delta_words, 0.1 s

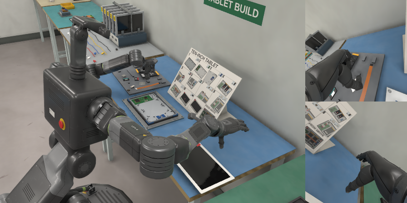R 332 773 922, 37 91 20, 72 -42 55, 96, tips 15 -12 123, 21 106 124, 4 106 125, -13 107 122, -28 104 102. L -3 814 1537, 17 98 13, -34 18 -92, 34, tips 15 -13 110, 15 -81 111, 6 -44 74, -10 -40 66, -21 -39 59. Base. Camera 878, 0 55 84, 100 -1 0

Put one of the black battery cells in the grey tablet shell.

R right 0t500500500 L left 3 down 4 away 25 tipnear 2 ccw 9 tipleft 1 close 1t500499500i500500500m500500500r500500500l500500500 B500500500
